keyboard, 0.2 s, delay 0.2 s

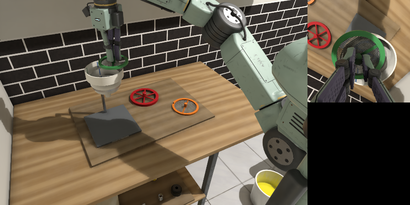R -133 304 652, 1 100 -1, -48 0 -88, 11. Base. Camera 1403, 0 61 80, 100 0 0

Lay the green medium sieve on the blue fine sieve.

> a5 s1 e2 x11
